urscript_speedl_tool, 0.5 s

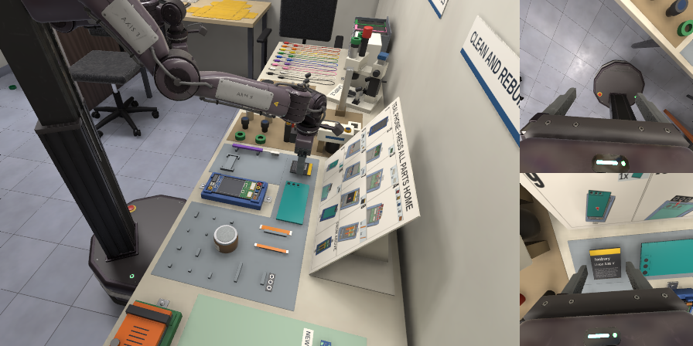R 146 618 727, 0 100 0, -25 0 -97, 70. L -265 489 1050, 0 100 0, 31 0 -95, 110. Base. Camera 652, 1 68 74, 100 -2 0

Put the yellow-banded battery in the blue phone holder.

speedl(in_tool([0.001, -0.002, 0.023, 0.00, 0.00, 0.00]), a=5) # right
rq_move(99) # right
speedl(in_tool([0.000, 0.000, 0.000, 0.00, 0.00, 0.00]), a=5) # left
rq_move(0) # left
set_base([0.000, 0.000, 0.000])
